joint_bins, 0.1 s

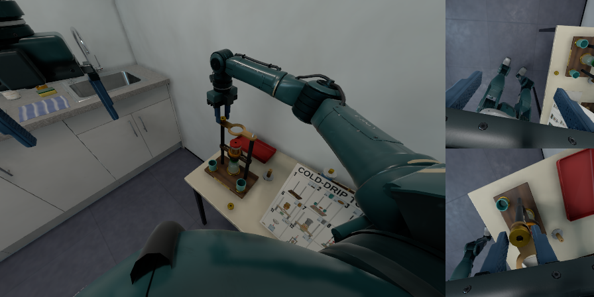R joints 86 23 -78 57 81 -97 12, 604 -190 320, 0 0 -100, 36 -93 0, 36. L joints 122 40 -90 104 -61 103 -93, 389 152 514, 0 0 -100, 33 -94 0, 110. Torso joints 475. Base. Head -18 45. Camera 107 -26 665, 67 -22 -71, -32 -95 0

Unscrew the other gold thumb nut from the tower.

127 128 130 128 126 127 170 83 128 128 128 128 128 128 128 255 128 128 128 128 128 128
